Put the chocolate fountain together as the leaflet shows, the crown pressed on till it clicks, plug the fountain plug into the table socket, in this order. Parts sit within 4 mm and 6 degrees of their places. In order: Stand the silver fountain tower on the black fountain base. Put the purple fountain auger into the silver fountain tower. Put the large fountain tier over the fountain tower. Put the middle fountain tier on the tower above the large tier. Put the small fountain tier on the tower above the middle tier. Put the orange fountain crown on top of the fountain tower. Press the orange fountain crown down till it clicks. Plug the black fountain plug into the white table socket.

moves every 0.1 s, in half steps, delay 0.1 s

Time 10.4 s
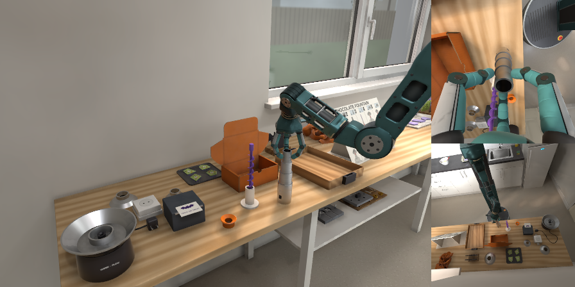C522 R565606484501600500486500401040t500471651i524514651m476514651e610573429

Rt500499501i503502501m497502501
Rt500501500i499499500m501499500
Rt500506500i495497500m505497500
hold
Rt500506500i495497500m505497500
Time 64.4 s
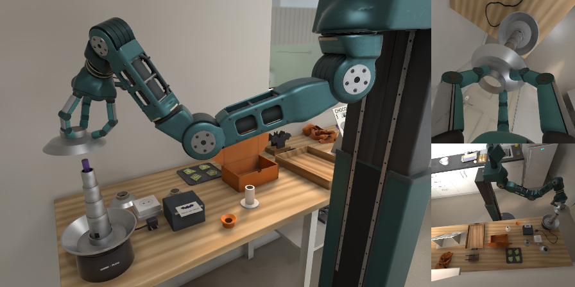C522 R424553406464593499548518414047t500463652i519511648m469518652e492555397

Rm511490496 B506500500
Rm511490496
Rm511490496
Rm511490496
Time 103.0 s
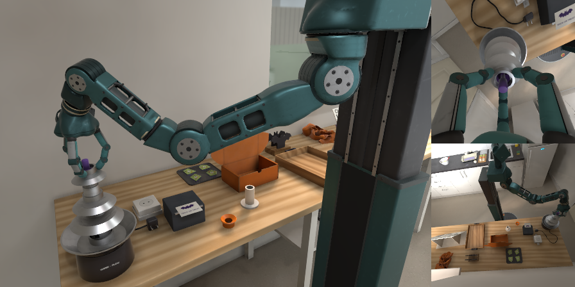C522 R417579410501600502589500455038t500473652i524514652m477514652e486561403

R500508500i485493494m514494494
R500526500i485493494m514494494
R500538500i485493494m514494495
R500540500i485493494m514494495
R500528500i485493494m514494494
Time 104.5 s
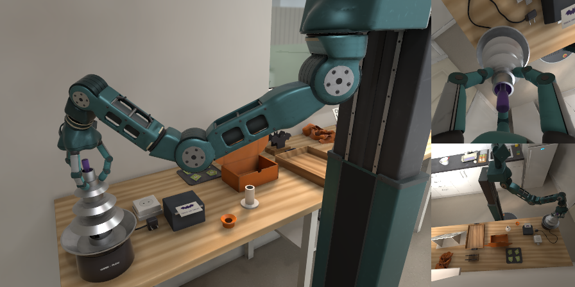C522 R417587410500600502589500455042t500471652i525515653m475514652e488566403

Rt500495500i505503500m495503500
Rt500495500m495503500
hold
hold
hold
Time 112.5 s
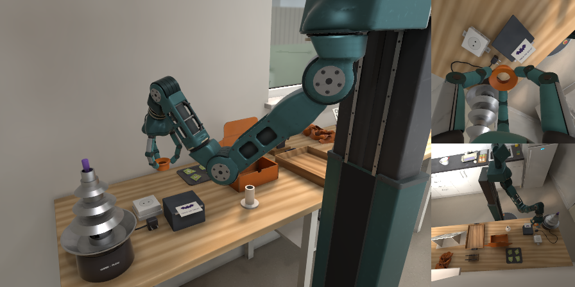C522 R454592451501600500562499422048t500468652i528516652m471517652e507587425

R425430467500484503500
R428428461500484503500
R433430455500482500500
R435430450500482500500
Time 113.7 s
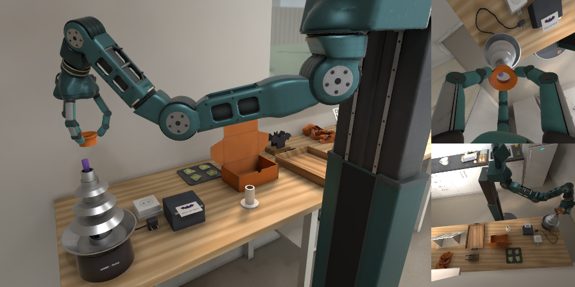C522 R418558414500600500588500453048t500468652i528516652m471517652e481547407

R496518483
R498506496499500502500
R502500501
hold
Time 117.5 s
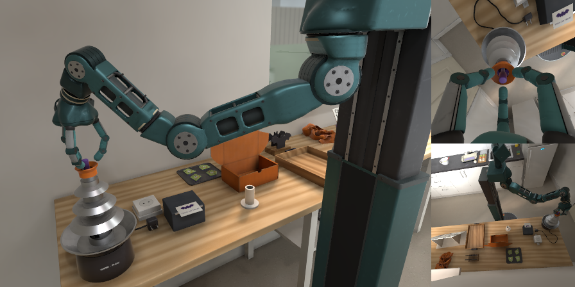C522 R417572410499600501589501455039t500473652i524514653m475514652e484557404

Rt500503501
Rt500502501i499499501m501499501
Ri498499499m503499499
Rt500507498i492495497m508495497
Rt500501500i499500500m500500501
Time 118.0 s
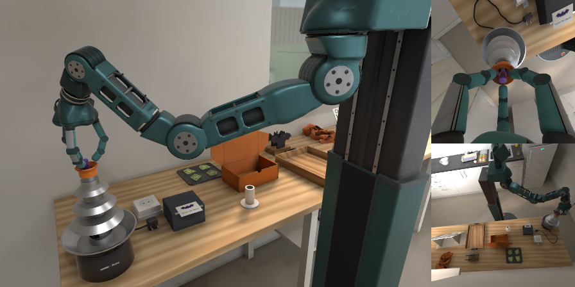C522 R417572410499600501589501455030t500477652i520511652m479512652e484557404

Rt500504498i495497498m505497498
R500508500t500498501i503502502m497502502
R500514500t500498501
R500518500
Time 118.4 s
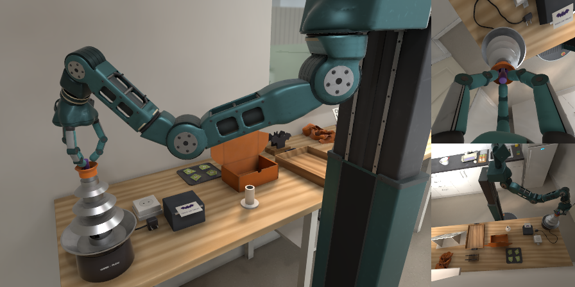C522 R417573410499600501589501455021t500481651i515509650m484509651e484558404

R500518500
R500522500
R500530500i502501501
R500536500
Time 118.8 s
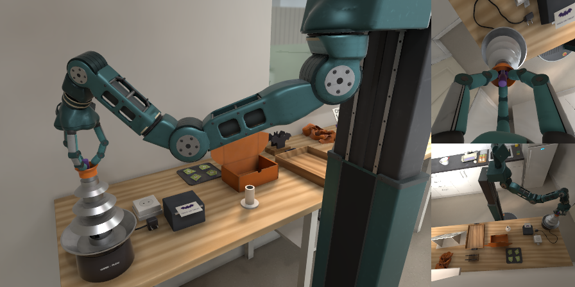C522 R418575410498600501589502455023t500480651i517510651m483510652e485559404

R498540499t500496502i505503502m497502502
R497538500t500495503i506504503m495503503
R497536500t500493504i507504504
Rt500492504i509505505m493504504
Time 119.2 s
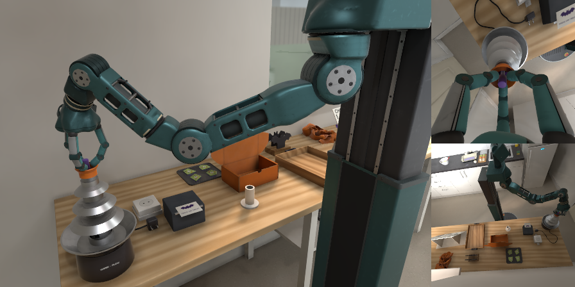C522 R418576410497600501589503455018t500482650i514508650m485509650e486561404

Rt500491504i510506505m492505504
R499532502t500490504m491505504
R499510502i512507505m490506504
R499480502501500496500t500487504i514508505m487507504
R503444505t500479504i521512504m481511504
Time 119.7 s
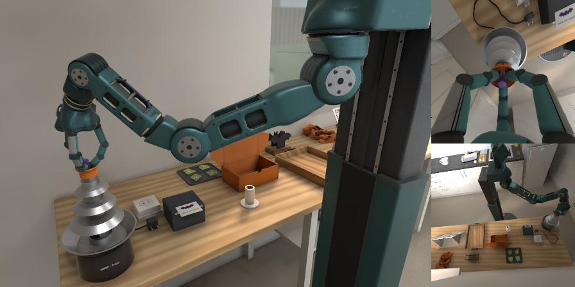C522 R418575410499600501589502455022t500481652i516509652m483510652e485560404

R514420515503502503500t500476501i523513501m482511501
R540436537508508507500t500490498i509505498m492505498
R564476558511514509500t500500498i500500498m499501498
R569522567514520512500t500506498i494497498m503498498
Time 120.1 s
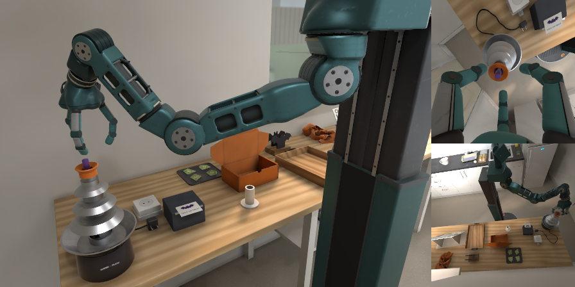C522 R423563416496600505587506451066t500458654i537521654m466520653e483555405

R562556566515522513500
R554578557515522510500
R548586552515522510500
R542594544514522512500
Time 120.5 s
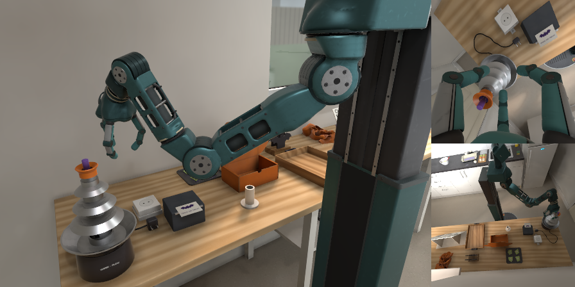C522 R435575429488598516577520440057t500463652i532518652m468518652e492573408

R534598537512520513500
R527602533511520512500
R521604531509520511500
R516606527509518511500
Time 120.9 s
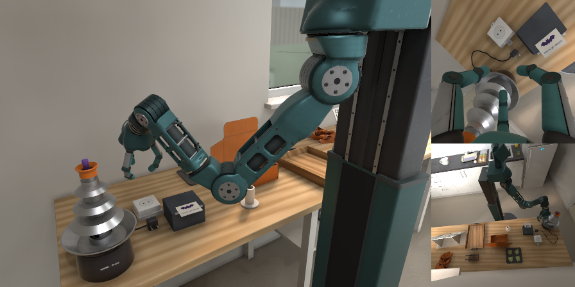C522 R442596438482595527565532431057t500463652i532518652m468518652e509591408

R513606525506518511500
R509602521505518510500
R504594520505516510500
R501574514503512508500
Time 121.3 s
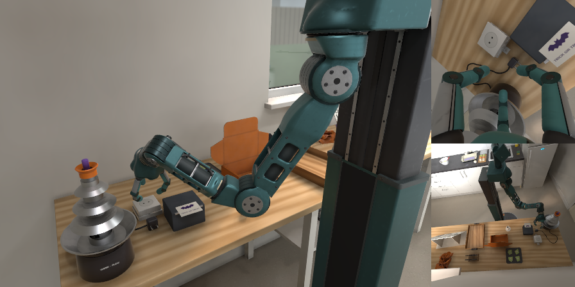C522 R444618443479592534552539424057t500463652i532518652m468518652e523601408

R501550508503508505500
R500524503
R500508500500502500500
hold
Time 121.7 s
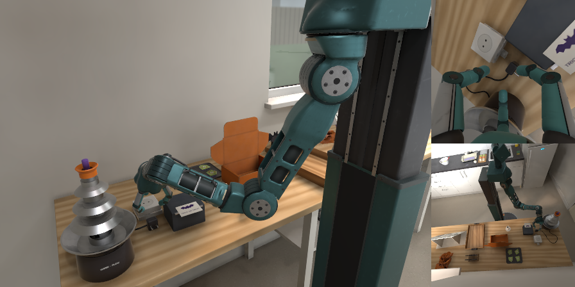C522 R444627445478591536547542423057t500463652i532518652m468518652e528604408

hold
hold
R493510515
R485522529
R481528534
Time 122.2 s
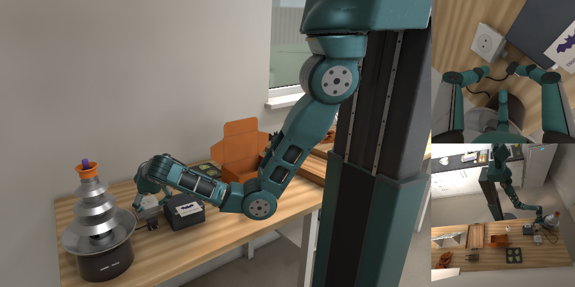C522 R444627445478591536547542422057t500463652i532518652m468518652e527604408

R481530531
R486532522
R490530512
R493528505
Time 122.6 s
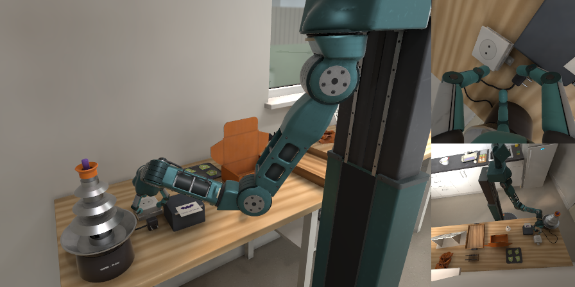C522 R440633452479591536547542422057t500463652i532518652m468518652e525602411

R494526500499498502500
R497518500
hold
hold
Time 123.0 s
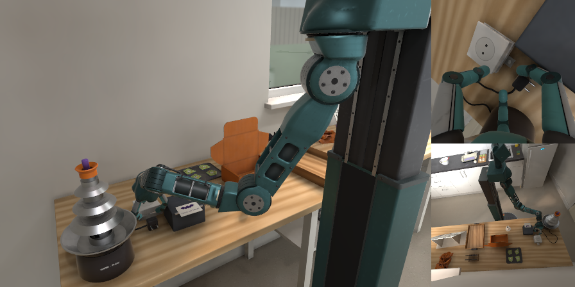C522 R439640453478591535547542422057t500463652i532518652m468518652e525602411

hold
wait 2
R504500501
R507500504
R510500506
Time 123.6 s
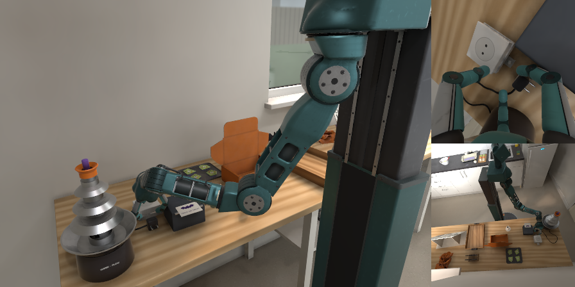C522 R439640453478591535547542422057t500463652i532518652m468518652e525603411

R513500509
R514500512
R515500513501500498500i506503501
R518500516i508505501
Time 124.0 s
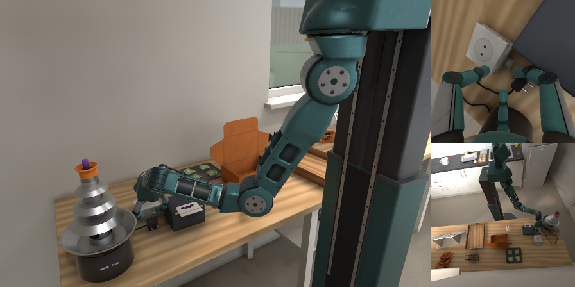C522 R440639453478591535547542422052t500463652i526515651m468518652e526603411

R520500517i510506501
R523500517i512507502
R524502515i514508502
R525502517i516509502
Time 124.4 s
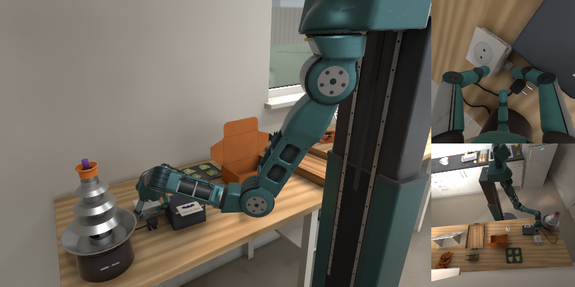C522 R441639455478591536546542422050t500463652i524514651m468518652e528604411

R524502515i516510502
R521502513i516509502
R518502510i516509501
R516502509
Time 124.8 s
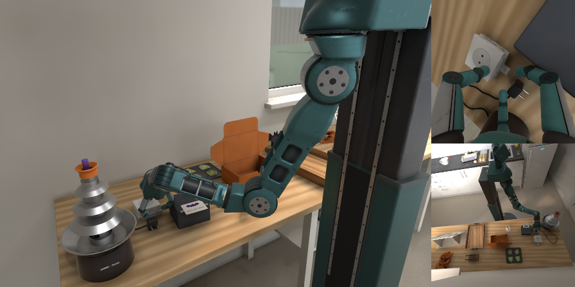C522 R444639457478591536546542422054t500463652i528516652m468518652e530605412

R515502507i515509501
hold
hold
hold
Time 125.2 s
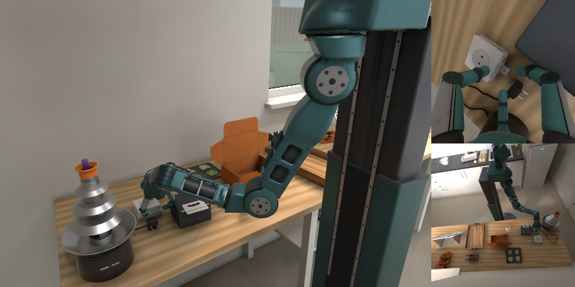C522 R445639457478591536546542422056t500463652i531518653m468518652e530605412

Ri514508500
hold
hold
Ri512507500
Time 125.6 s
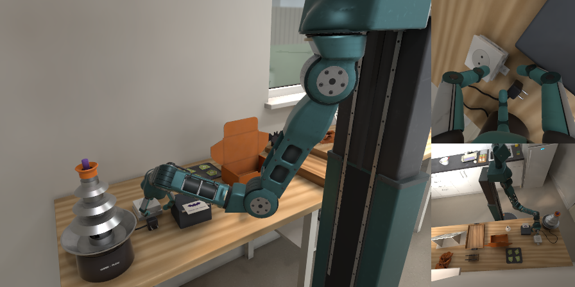C522 R445639457478591536546542422057t500463652i532519653m468518652e530605412

hold
R508500499
R500500484i511506500
R494500471i510506500
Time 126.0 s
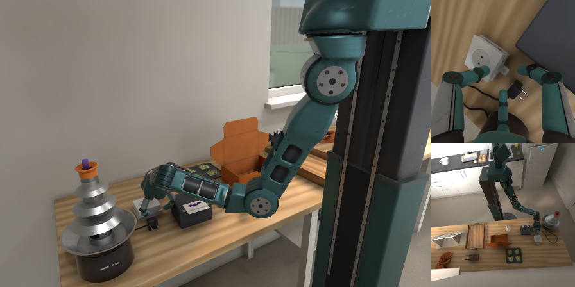C522 R445639457478591536547542422058t500463652i533519653m468518652e530605412

R487500463i506503500
R483504467t500502500i495497500m502499500
R489516480i491495499
R494522492i490494499
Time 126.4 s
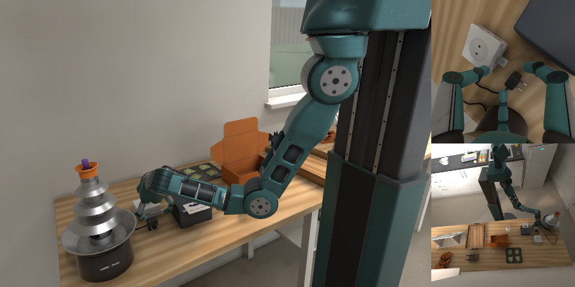C522 R443640450478591536547542422064t500464652i542524653m469518652e529604410

R498522499t500502500i498499499m502499500
R500518500t500506499i495497499m507496498
Rt500499500i497498500m500500501
Rt500502500i495497500m503498500
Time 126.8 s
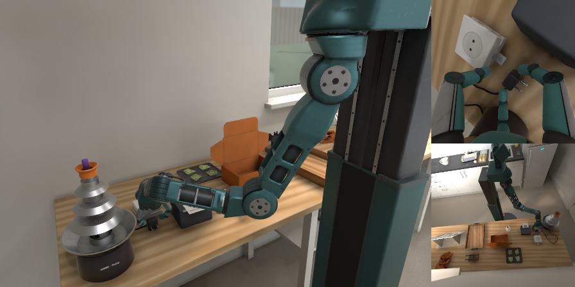C522 R442644449478591536547542422054t500467652i534520652m472516652e528604409

Rt500497501i498499501m496502501
hold
Rt500504500i497498500m504498500
Ri496497500m504498500
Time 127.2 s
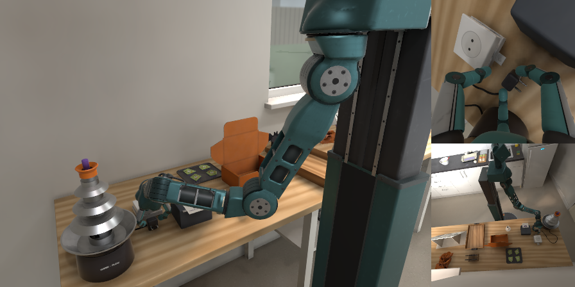C522 R442645449478591536547542422052t500466653i530518653m471517652e528604409

Rt500505500
Rt500503500i496498500m503498500
hold
Rt500509497i488493496m512493496
Rt500517493i478487489m522487489
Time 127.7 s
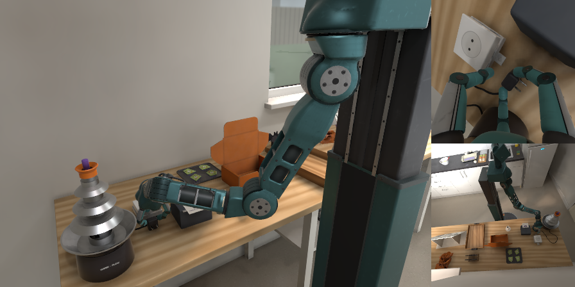C522 R442645449478591536547542422041t500472652i526515653m475514653e528604409

Rt500521490i472484484m528484484
Rt500493502i499499500m499500500
Rt500486506
hold
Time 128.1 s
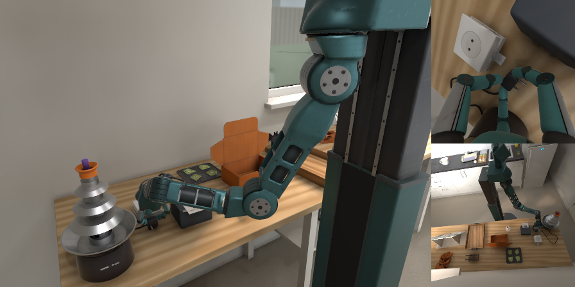C522 R442645449478591536547542422027t500489645i524514652m477513652e528604409

Ri497499500
hold
R501500498496500499500i496498500m502499500
R505502494485500493500
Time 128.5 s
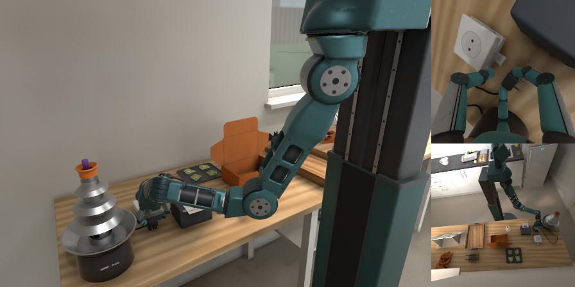C522 R442645449478591536547542422039t500474652i525514653m475514653e528604409

R508504491476500485500m503498500
R509506489472500481500
R510508488467500480500i496498498m504498499
R512508486466500478500
